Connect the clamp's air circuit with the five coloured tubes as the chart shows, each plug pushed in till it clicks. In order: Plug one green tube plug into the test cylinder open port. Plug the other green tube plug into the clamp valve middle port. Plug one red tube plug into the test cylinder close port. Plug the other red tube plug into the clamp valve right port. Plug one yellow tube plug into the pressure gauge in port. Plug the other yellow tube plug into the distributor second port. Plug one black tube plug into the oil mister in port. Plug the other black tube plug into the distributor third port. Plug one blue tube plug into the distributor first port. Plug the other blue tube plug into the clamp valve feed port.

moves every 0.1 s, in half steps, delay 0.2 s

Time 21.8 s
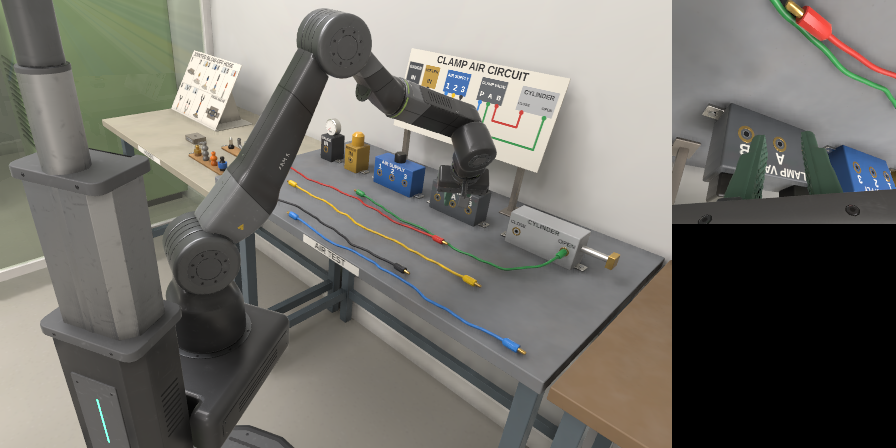C529 R575632523504582557400501506028e499533464

R416498568498466501500
R417498567498466501500
R418498569500466500500
R418498569501466502500
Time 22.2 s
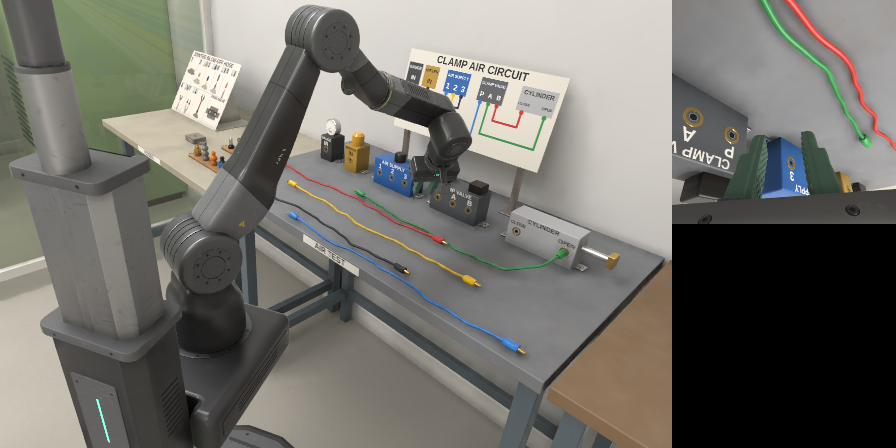C529 R558632538490583555402501480028e494532471

R419498566500466500500
R419498566500466500500
R417500567498466501500
R419502566498466501500
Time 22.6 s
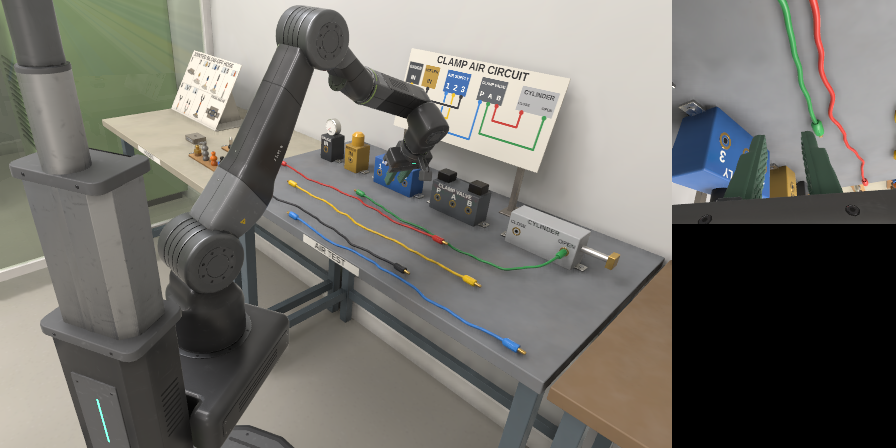C529 R540632554476583550411501455028e489533479

R433514554500472500500
R457532533500482500500
R480534513
R492518503501498502500
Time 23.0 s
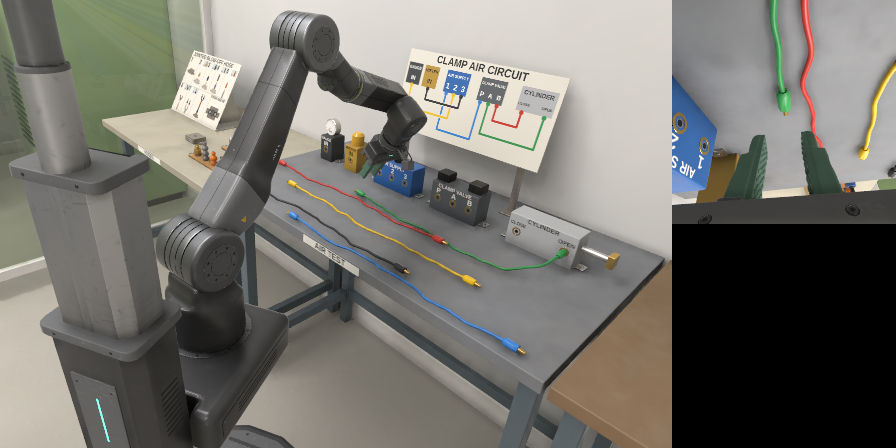C529 R526636565466584543422500438028e487537487

hold
hold
hold
R496514505502502499500
R495532511502504499500
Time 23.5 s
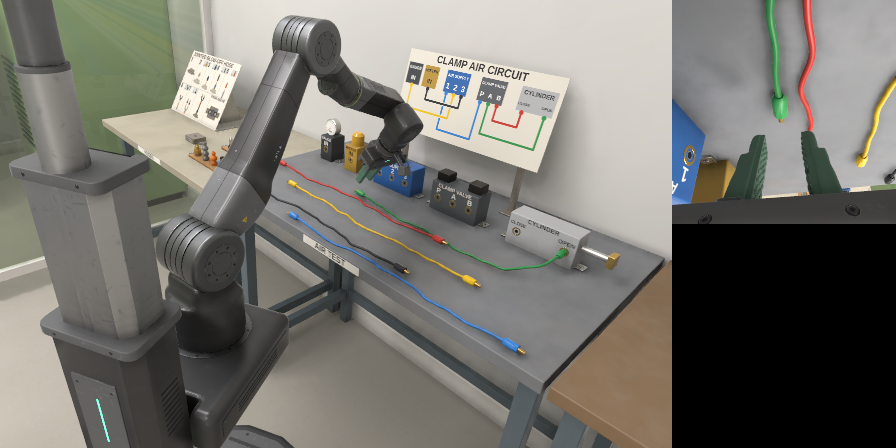C529 R526639566465583543422500437028e487538488

R494542509500504500500
R495542503
R496532501
R497520499500502500500
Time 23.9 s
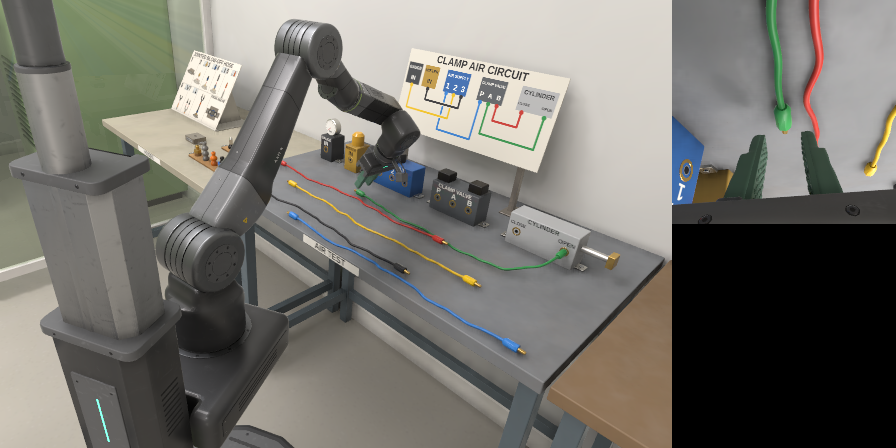C529 R525646568466583544421500439028e489542492

R500508500
hold
hold
R497498499499500498472
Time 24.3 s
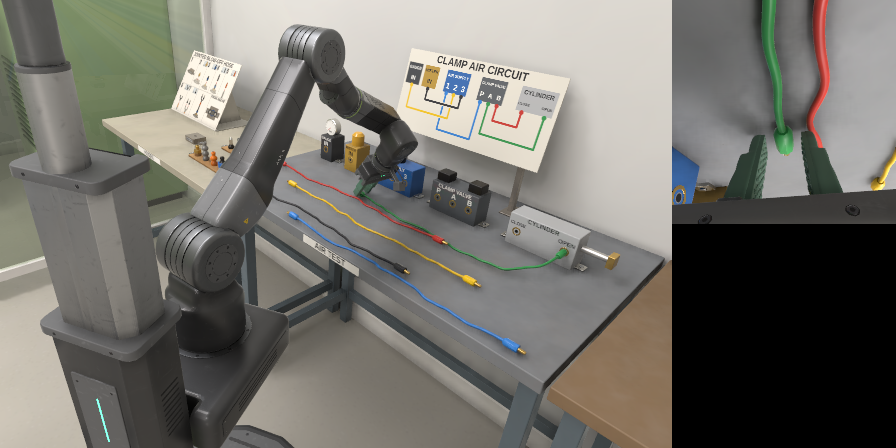C529 R525650568466583544420500440028e490543493

hold
hold
hold
hold
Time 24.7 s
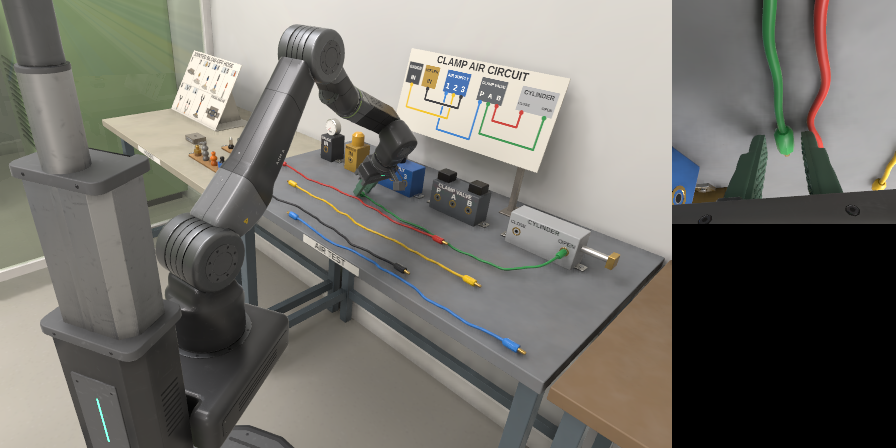C529 R525650568467583544420500440015e489543493

hold
R499494498
R499476498
R499452496500502500500
R508434487502510499500
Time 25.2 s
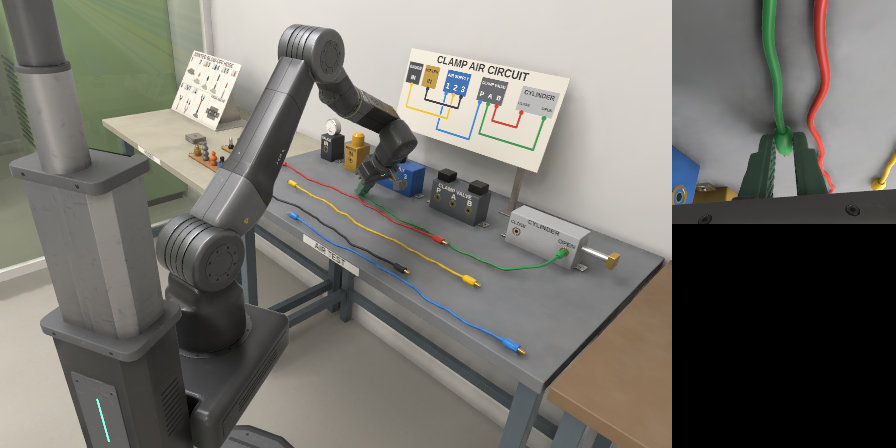C529 R525648568467583544420500440014e489542492

R519432478502522499500
R528450470501530502500
R533472466501536502500
R538490463500538500500
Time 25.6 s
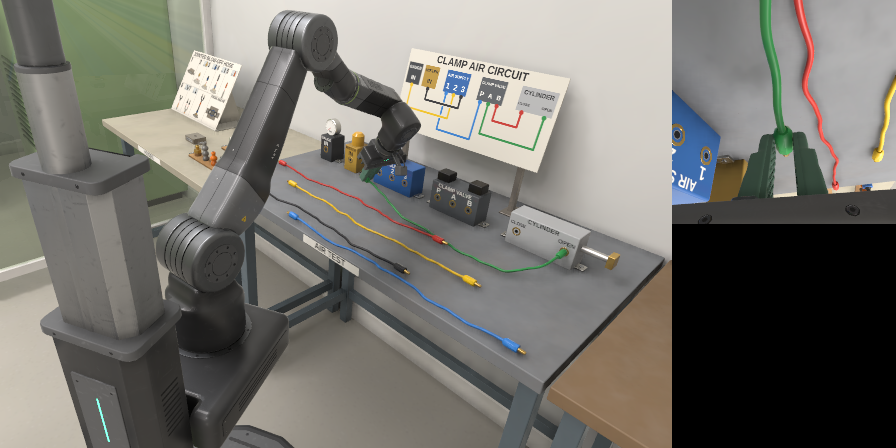C529 R529635564474583549412500452014e485534484

R537496461499538498500
R537498461500538500500
R535498462502538499500
R535500462502538499500
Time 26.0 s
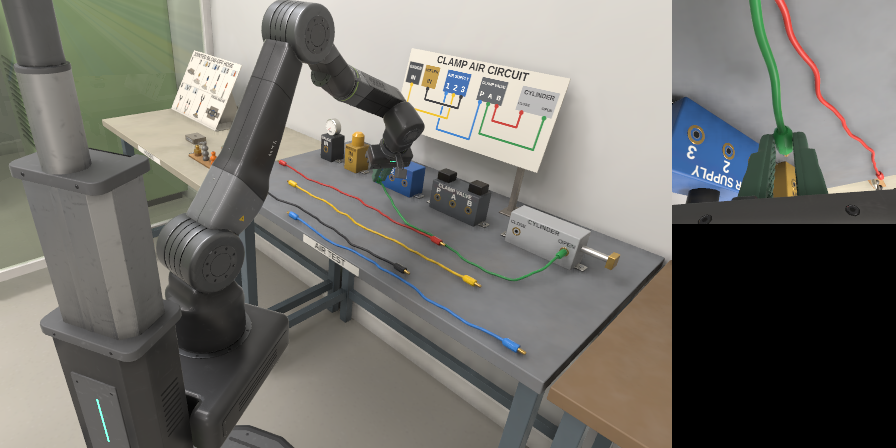C529 R537634556488583555402500479014e484530477

R536500460499538498500
R536500460499536498500
R537498461502538499500
R536498460500538500500
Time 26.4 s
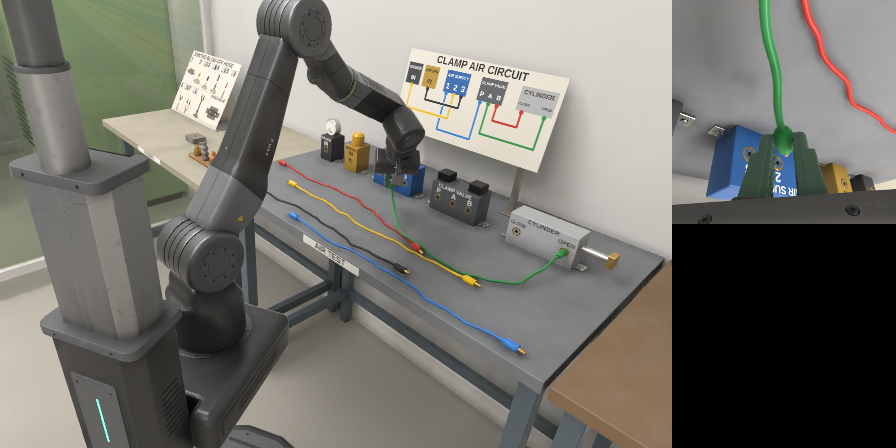C529 R545634548505582556400501508014e482527473

R534500458500538500500
R536498460502538499500
R536498460502538499500
R536500457499538498500
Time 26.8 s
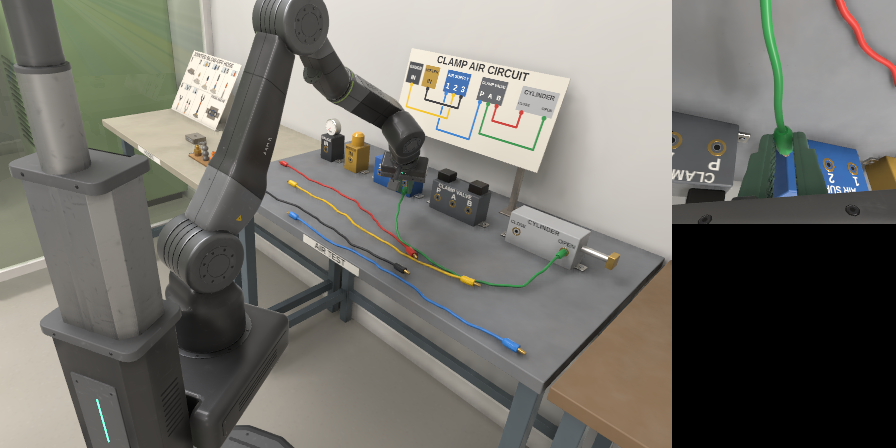C529 R554634539521582554407500536014e481526470

R536500457499538498500
R537502458500538500500
R539506465500536500500
R543520481500530500500
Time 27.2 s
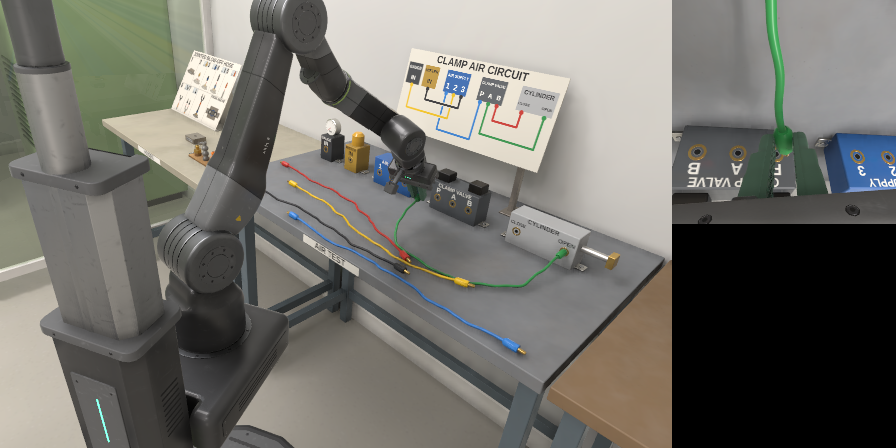C529 R562635530535582545421500561014e481525468

R546530501502522499500
R537530512501512497500
R523522513499504498500
R508510509
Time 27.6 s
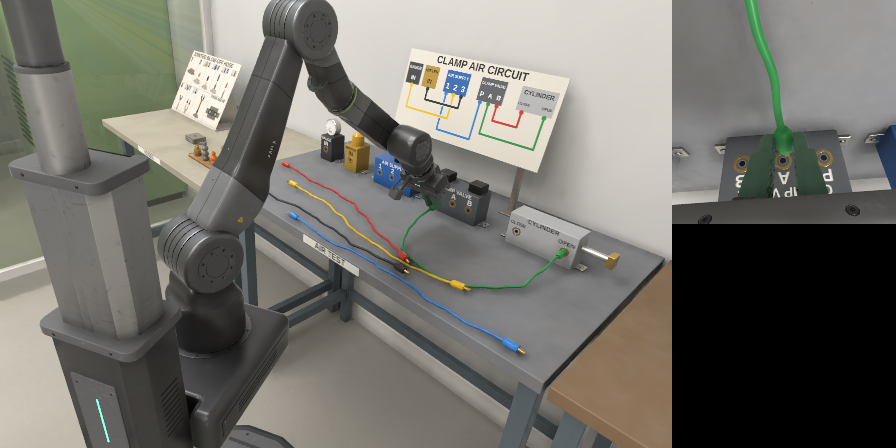C529 R572641529542582539432500574014e487530473

R501502502
hold
hold
R508498509
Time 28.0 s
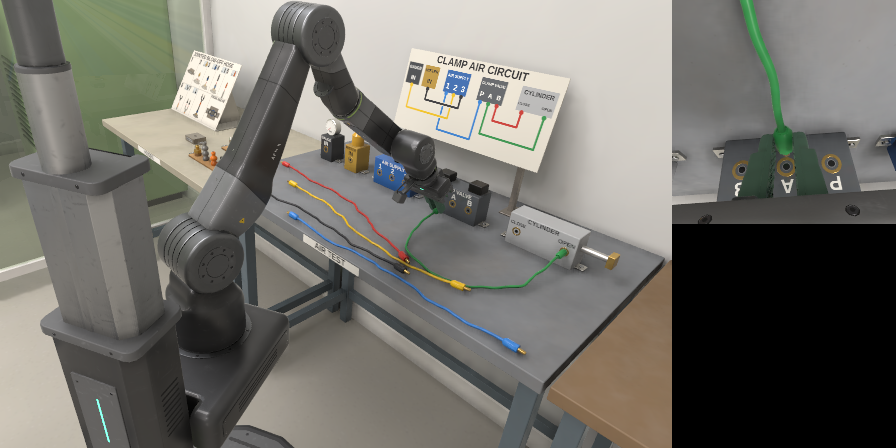C529 R573642530543582539433500574014e489531475

R520498516
R522498519
R522498519
R518498517
R513498513
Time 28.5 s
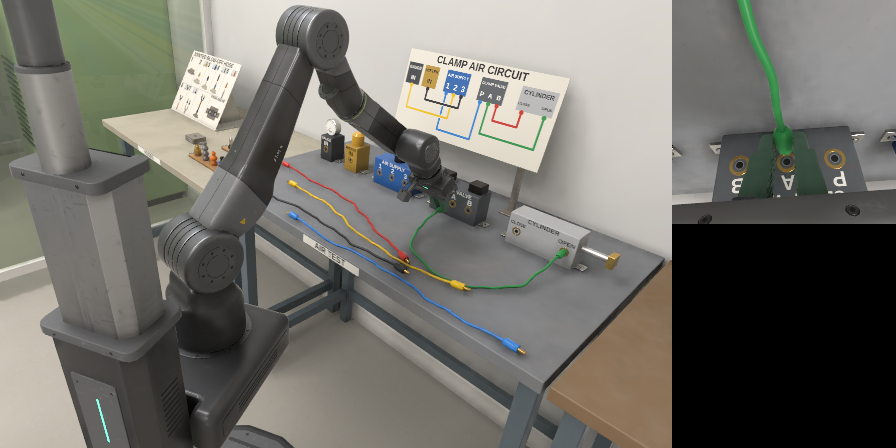C529 R578642534543582539432500574014e492534477

R511496512
R511496512
R512496514
R511496512502500499500
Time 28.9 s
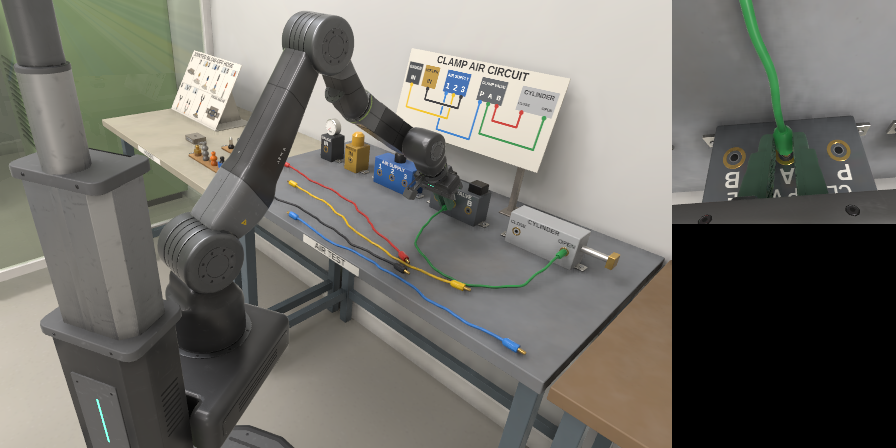C529 R581643536542582538433500574014e493536479

R516496516
R516498516
R514498514
R508498509
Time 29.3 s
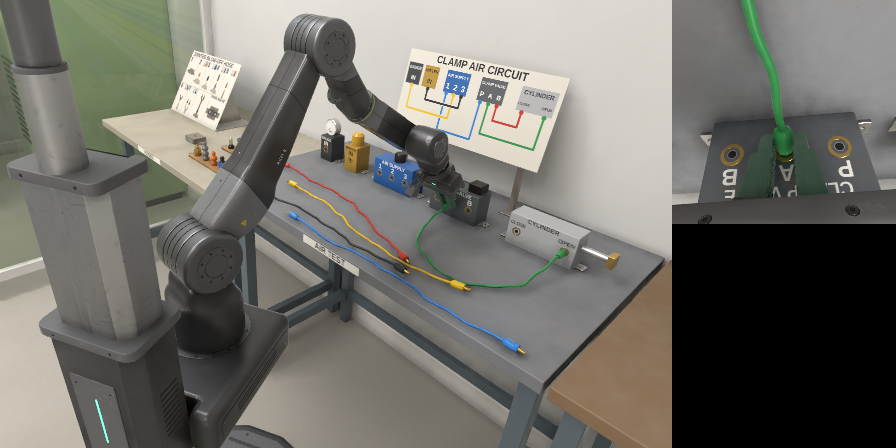C529 R582642538541583537433500574015e494537480

R502498503
R497498499
R496498498
hold
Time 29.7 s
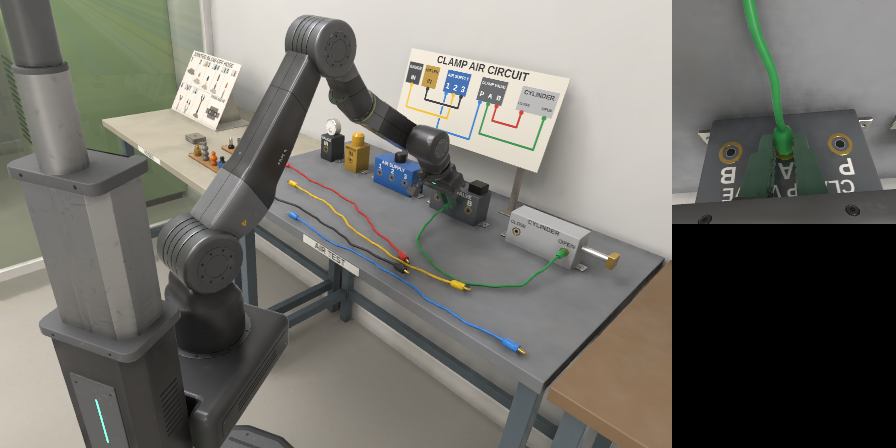C529 R582642538542583538433500574014e494537480

hold
hold
hold
R496498498
hold
hold
R496498498500500500514
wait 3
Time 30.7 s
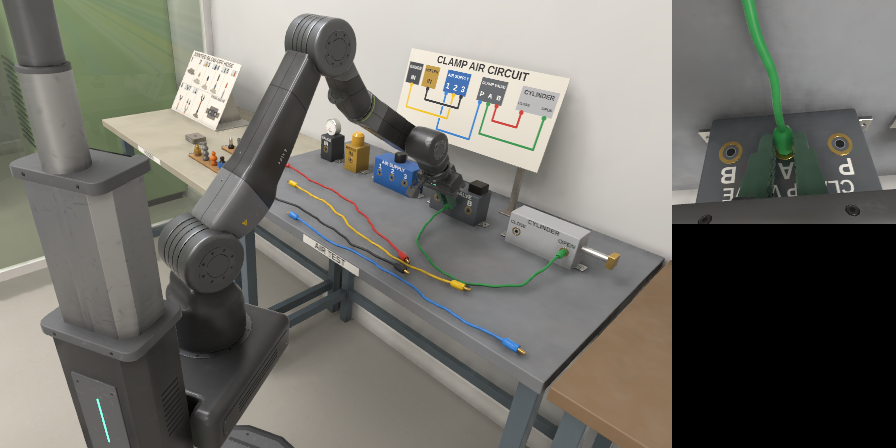C529 R582642538543582539433500574014e494537480

hold
hold
R493488493
R483470485
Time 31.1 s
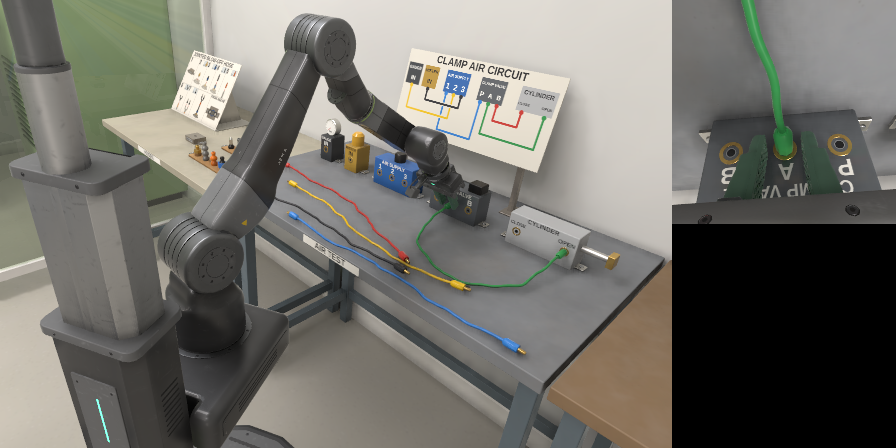C529 R582642538543582539433500574028e494536479

R472456473500506500500
R463452459500520500500
R463460455500530500500
R468474459500534500500
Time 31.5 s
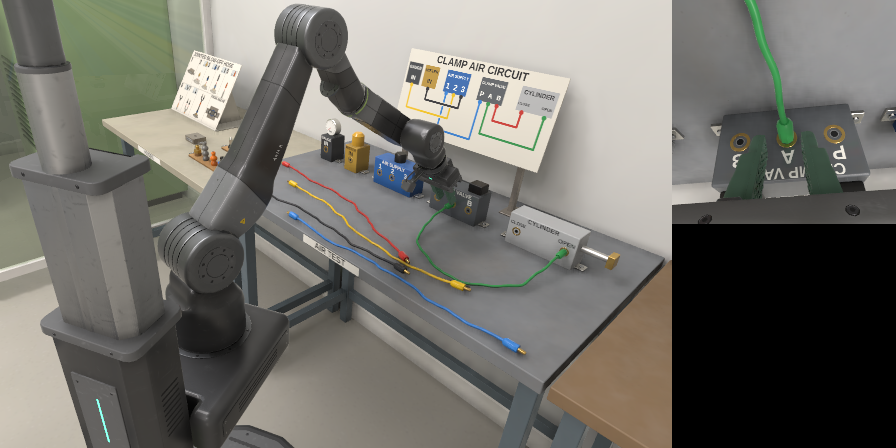C529 R577635532545582535438500578028e487530474

R477488462501538502500
R480496466501540502500
R480500466500538500500
R480498466500538500500
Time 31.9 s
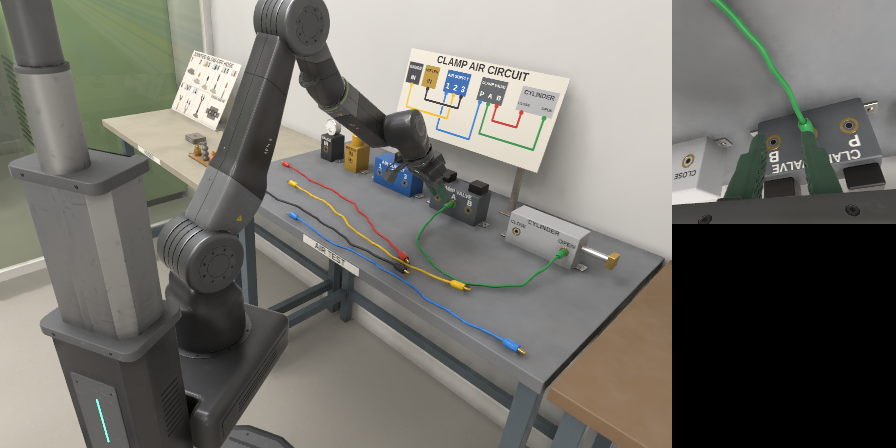C529 R571631524552582522462499592028e481526471

R480498466501538502500
R481500467501538502500
R480500466500538500500
R478498467500538500500
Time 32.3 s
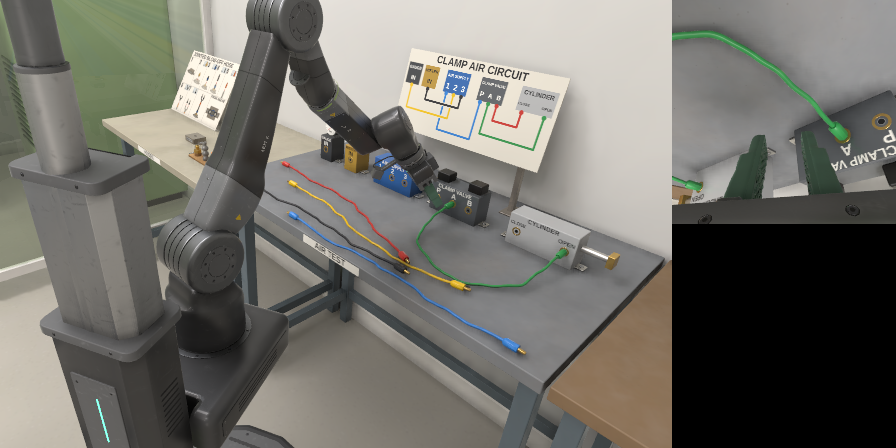C529 R567632516556583507489499599028e478525470

R477498465501538502500
R478500467501538502500
R478500467498538501500
R476500468498538501500
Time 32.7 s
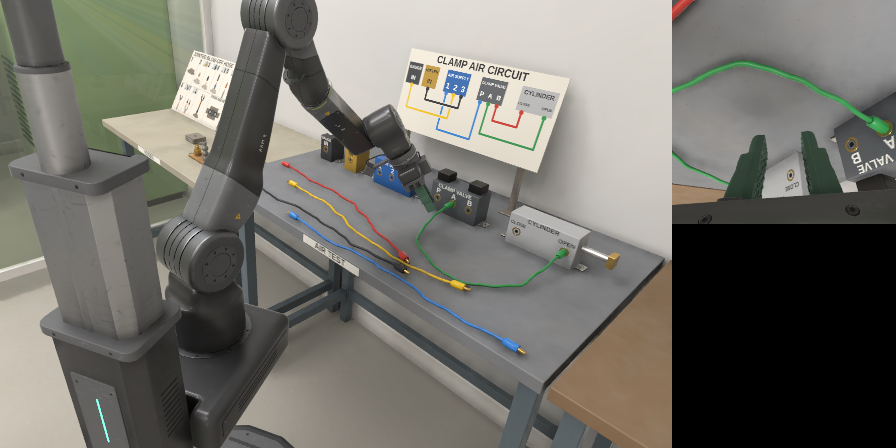C529 R563632509555583491518498598028e476524470

R476500468500538500500
R475500466500538500500
R475500466499538503500
R476498468499538503500
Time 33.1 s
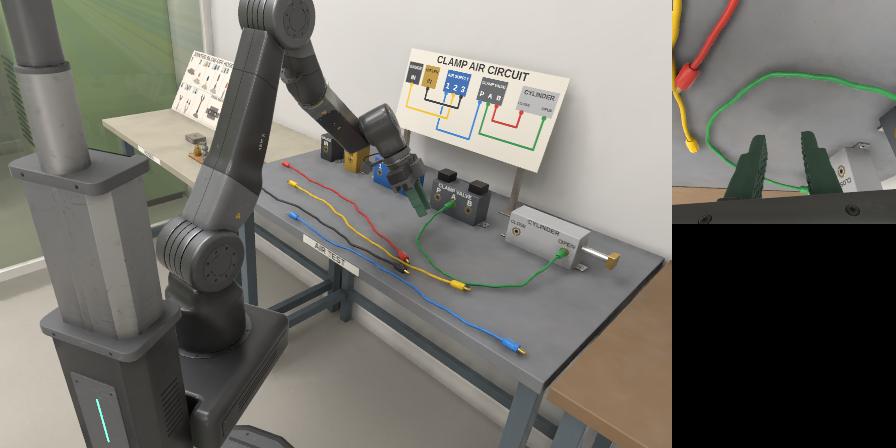C529 R558632502550583476546498589028e475524471

R476500468500538500500
R475500466500538500500
R473498467501538502500
R475498469501538502500
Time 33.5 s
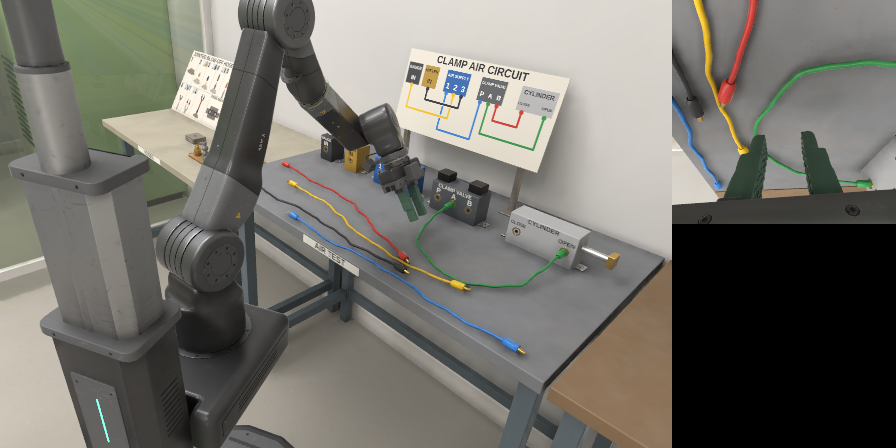C529 R553632495540584463569499572028e475525472

R475502469498538501500
R475508469498538501500
R477518472500534500500
R481532479500524500500
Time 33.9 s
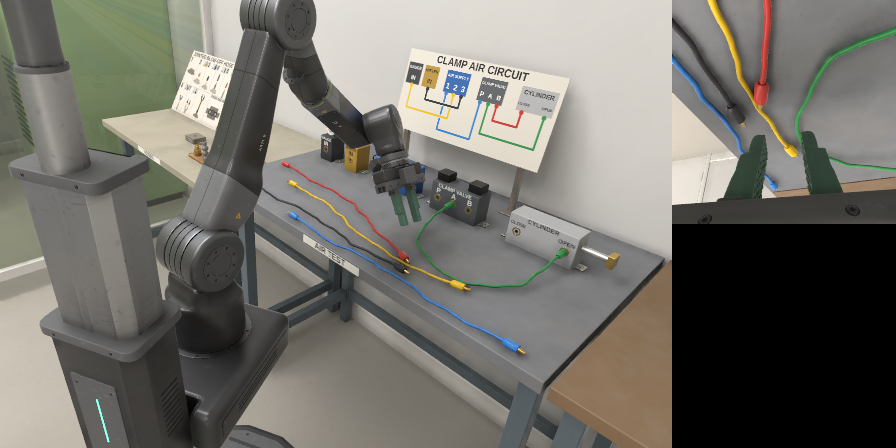C529 R547633488527584453587500549028e476525472

R488532486501514502500
hold
R499502498500502500500
R497498499
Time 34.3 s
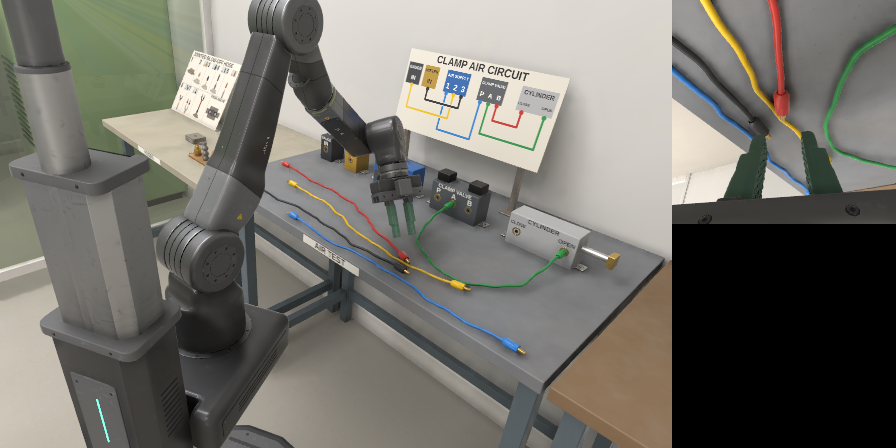C529 R545638485520585451593500538028e479527474

hold
R499508498
R499526498
R499538498
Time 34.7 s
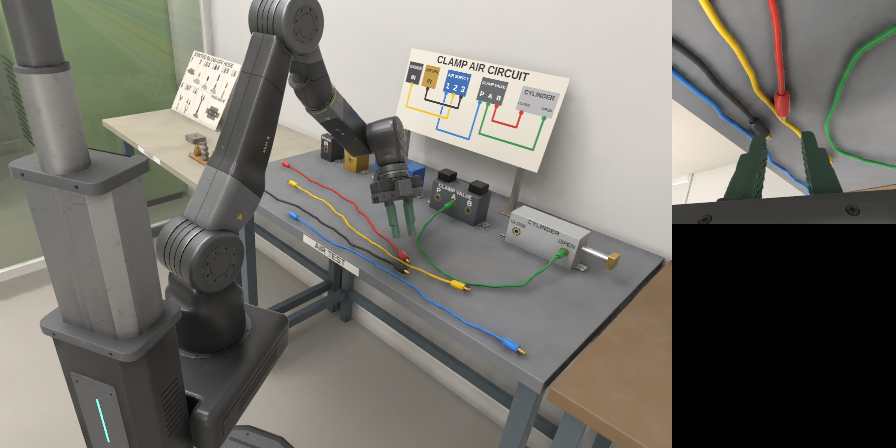C529 R545639486520584450593500537028e480527475

R499540498
R499536498
R499526498
R499516498
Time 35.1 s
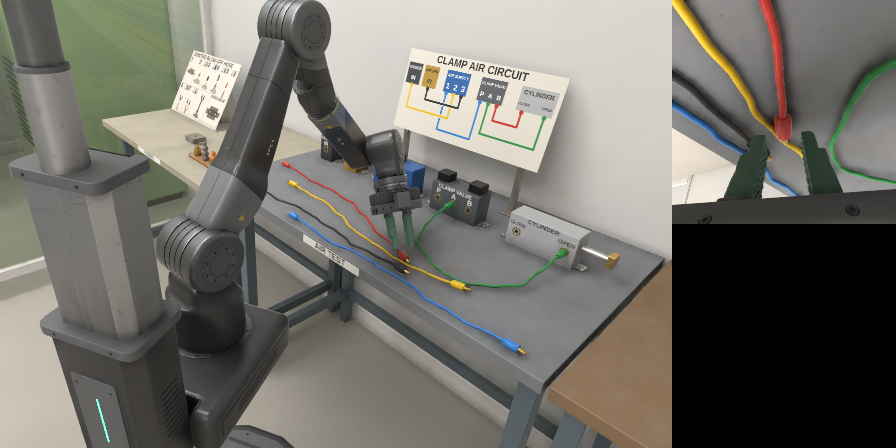C529 R545648485520584450593500537028e483531479

hold
hold
hold
R497498499
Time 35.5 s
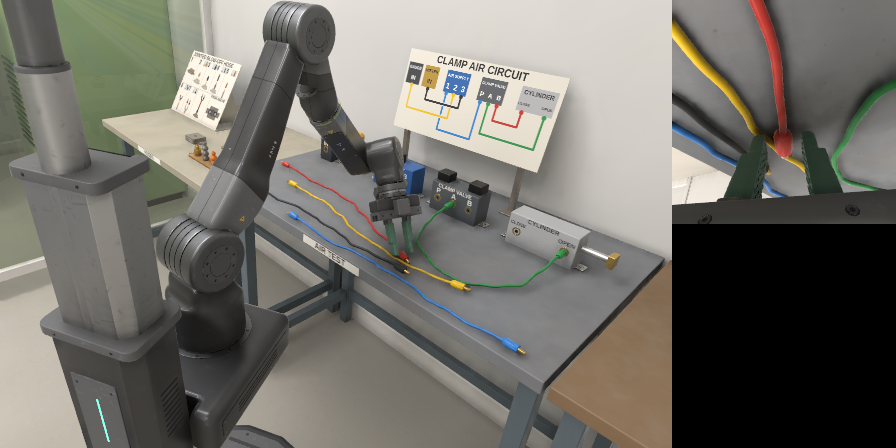C529 R545650485520584450593500537028e484532480

hold
hold
R500498500
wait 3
R497500495497502499500
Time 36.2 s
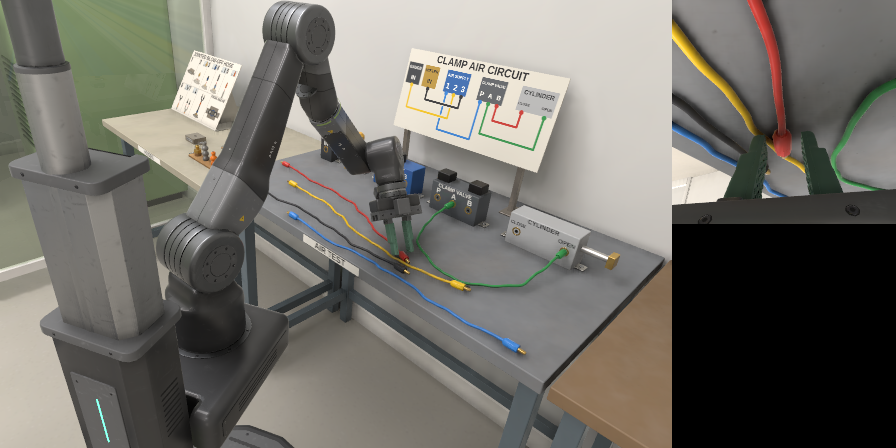C529 R545650486520584450593500537028e484532480

R497502492494504499471
hold
hold
hold
hold
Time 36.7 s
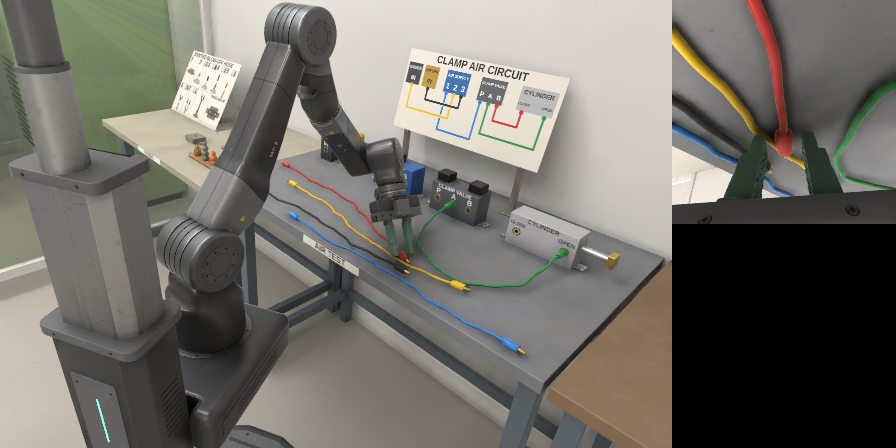C529 R545650485520583448593500536027e485532481

hold
R499496498
R499476498
R501454497500498500500
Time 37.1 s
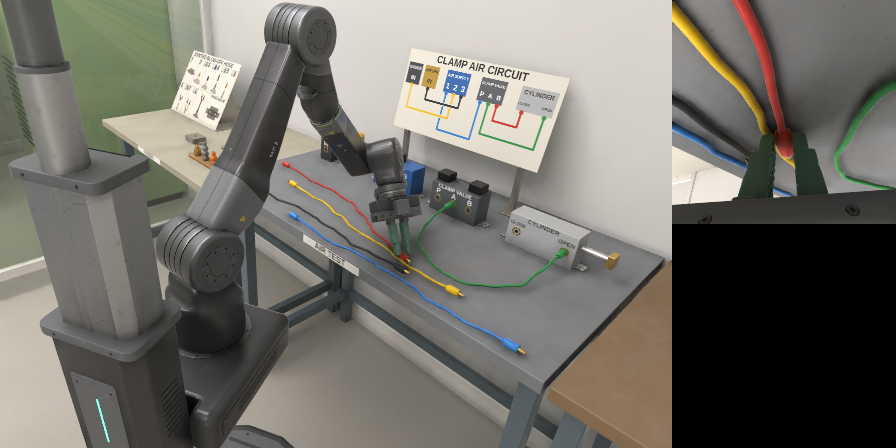C529 R545650485520583448593500536014e485532481

R512438497500488500500
R525434498500476500500
R533450500499468498500
R537472502499464498500
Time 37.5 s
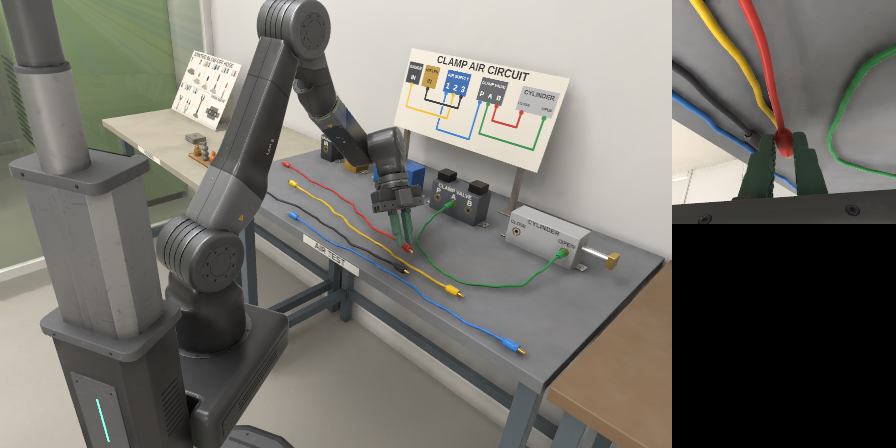C529 R548640485523583449591501542014e480527474

R537488502500462500500
R537492502502462499500
R537496502502462499500
R537498502500462500500
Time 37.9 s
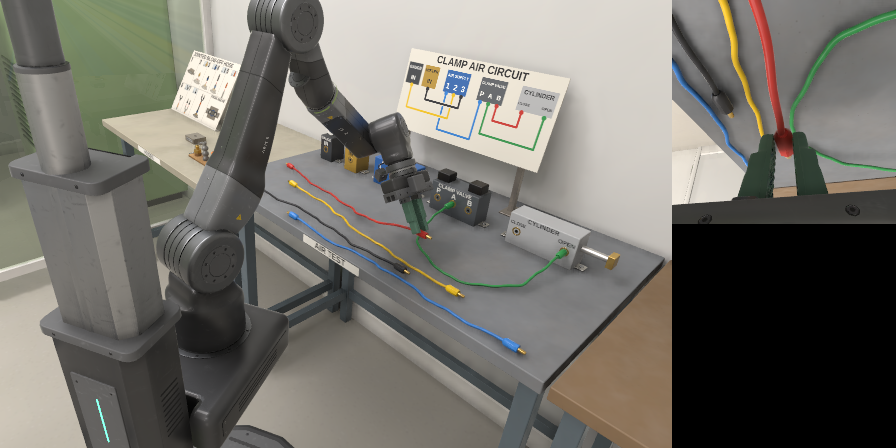C529 R556635485536583457576501565014e479525470

R537500502500460500500
R534500501502460499500
R534498501502462499500
R535498503502462499500
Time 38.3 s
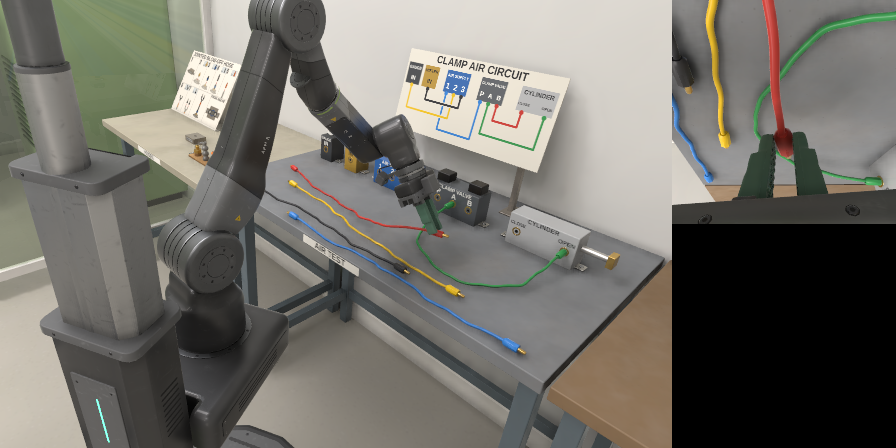C529 R564635486547583470554501584014e480524467

R535500503500462500500
R534500501500462500500
R534498504502462499500
R534498504502462499500
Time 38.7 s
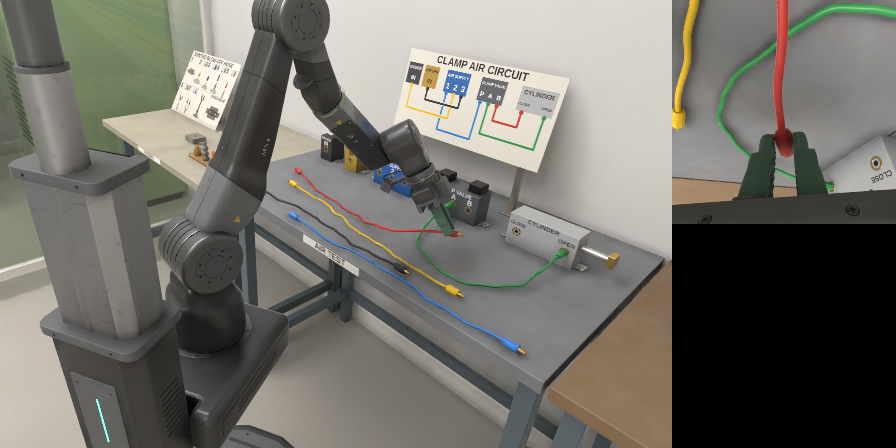C529 R573635486553583485527500596014e483524463

R533498502499462498500
R533498502499462498500
R531498503502462499500
R533498502500462500500
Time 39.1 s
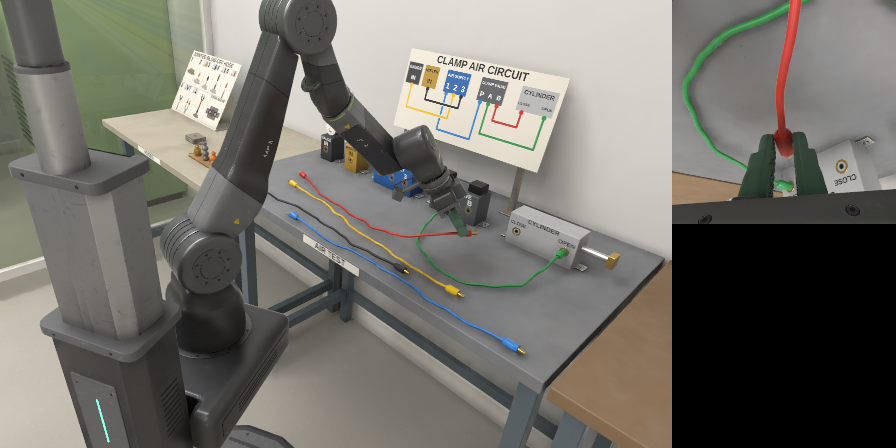C529 R580635487556583501498500600014e486525460

R533498502500462500500
R531500503500462500500
R529500504500462500500
R529500504498462501500
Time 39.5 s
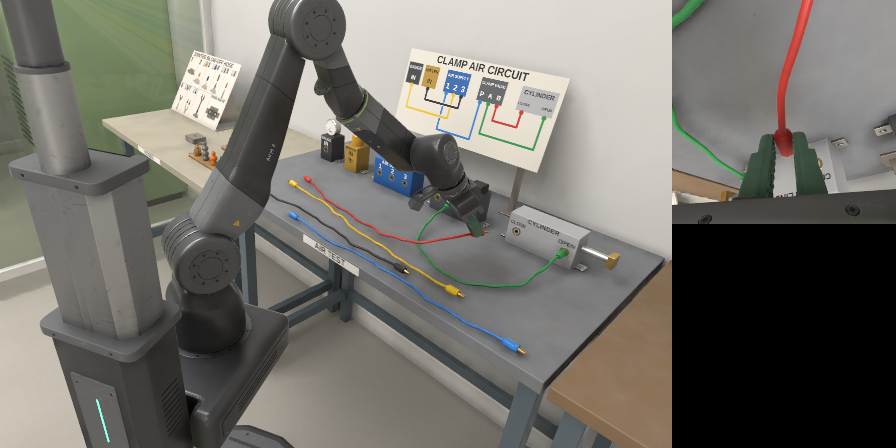C529 R588635488553583517470500595014e491526459

R533502507498462501500
R537508512500462500500
R539518519502468499500
R540528524502476499500
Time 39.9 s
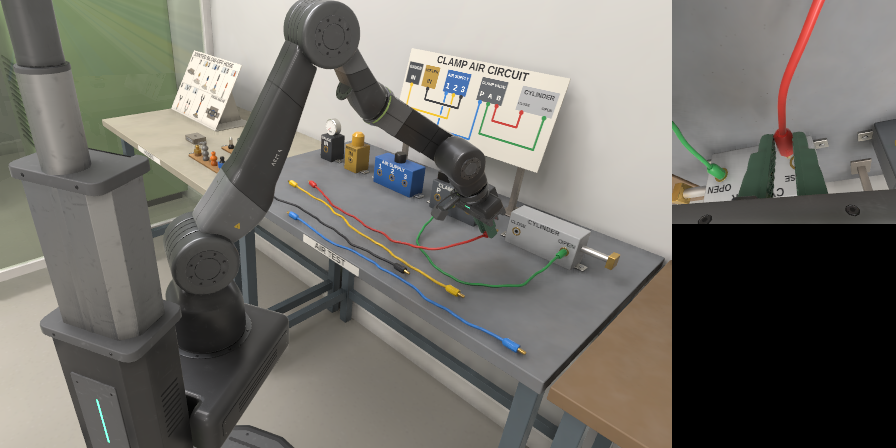C529 R596636489546583531445500583014e498530457

R533528524500486500500
R521522517
R508510509
hold
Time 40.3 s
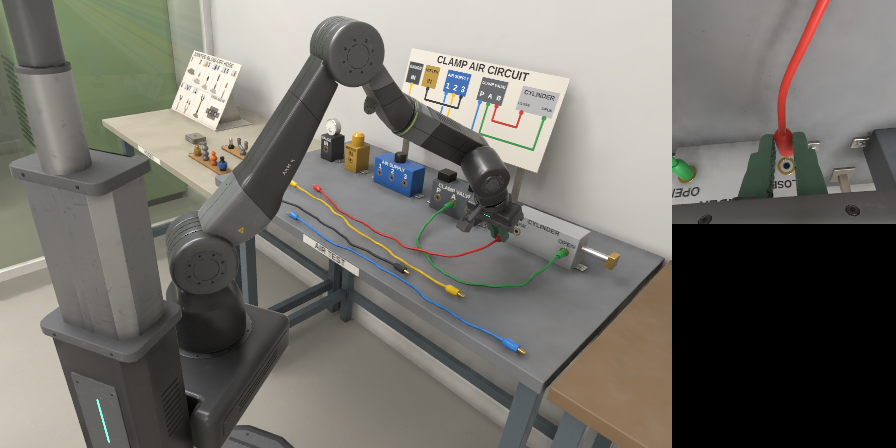C529 R604642494541583538433500574014e507537459

hold
hold
hold
R510498508
R520498516501500497500
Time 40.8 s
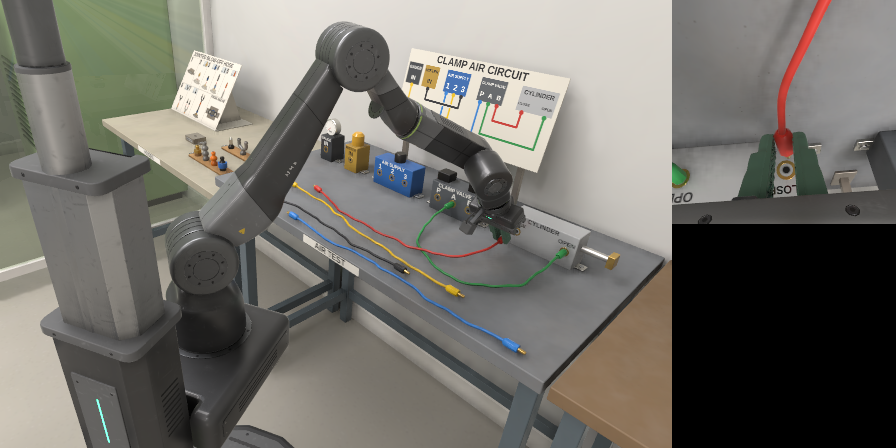C529 R605643495541583538433500574014e508537460

R522498519
R520496520
R518496517
R514498514
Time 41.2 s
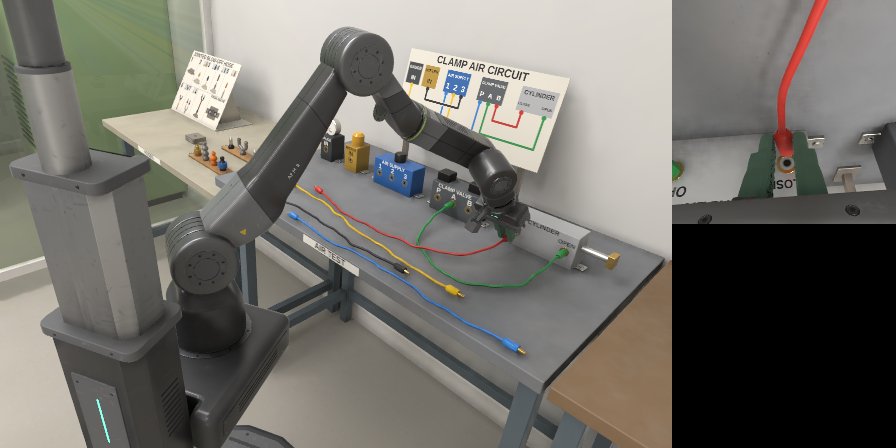C529 R610643499542583538433500574014e510540462

R511498512
R512498514
R514498514
R514498514
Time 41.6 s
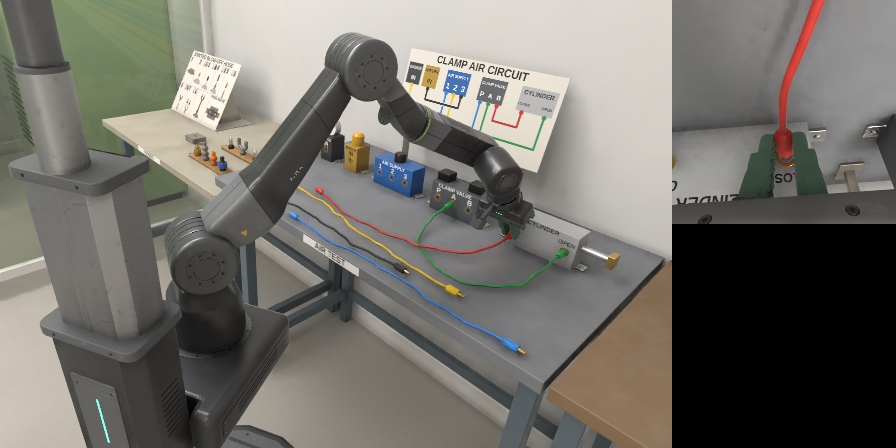C529 R612643501541583537433500574014e512542463

R518498517
R519500518
hold
hold
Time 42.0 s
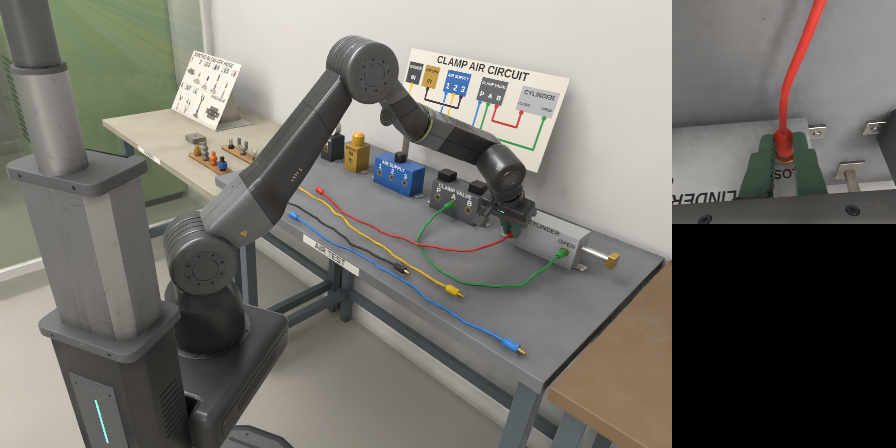C529 R614642502540584537433500574014e513544464

R506500506
R501500502
R498500501
hold
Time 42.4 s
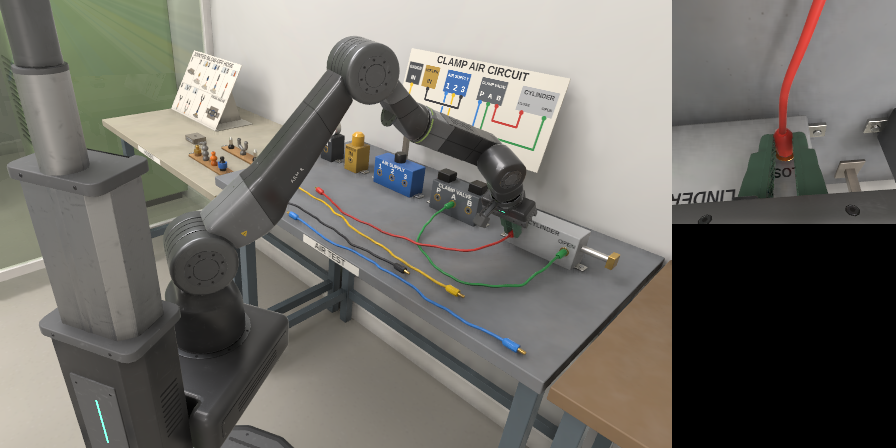C529 R614642502541583537433500574014e513543464

hold
R503500505503500498500
R508502509505500497500
R513502513
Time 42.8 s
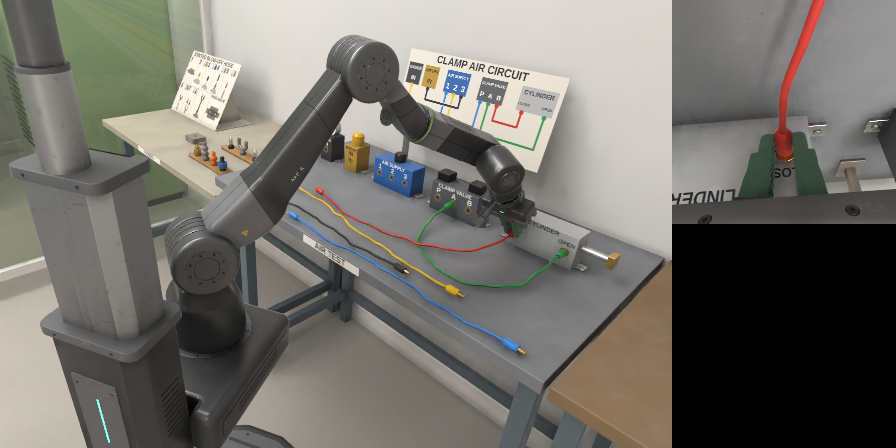C529 R614642502542583538433500574014e513543464

R518502517
R518502517
hold
R508502509
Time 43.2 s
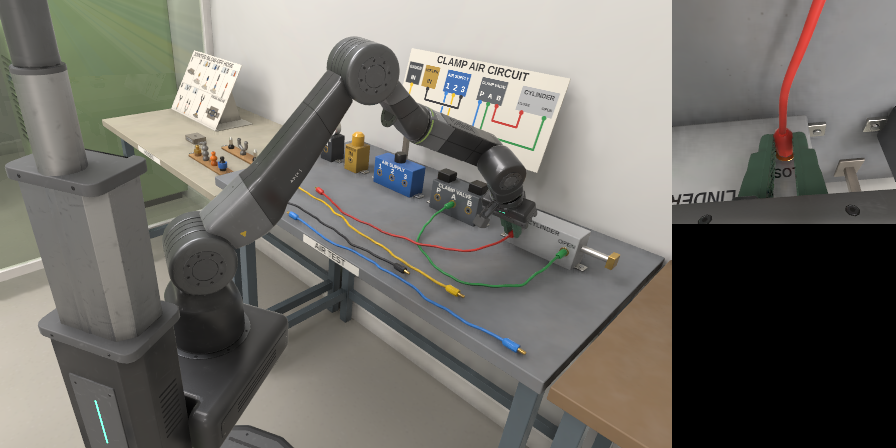C529 R614642502541583538433499574014e513544464

R501502502504500492500
R499502498
hold
hold
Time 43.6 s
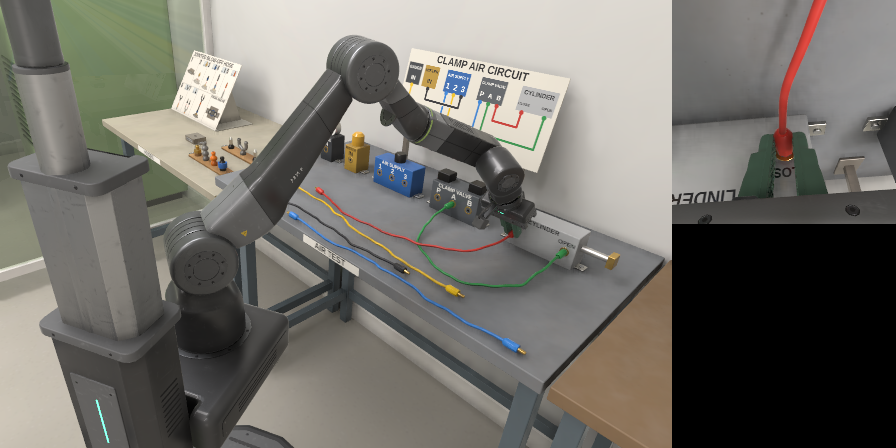C529 R614642502543581539433500574014e513543463

R503502505501500497500
R508502509502500496500
R513502513
R518502517
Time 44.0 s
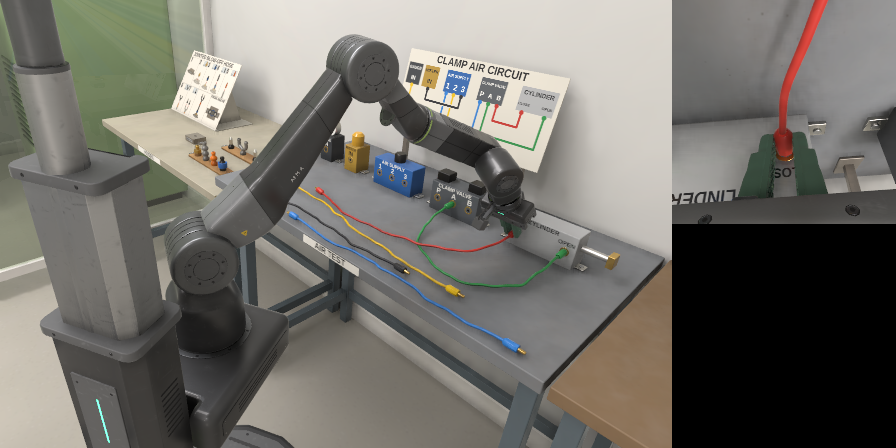C529 R614643502543581539433500574014e513543463

R518502517
R516502516
R508502509
R500502500
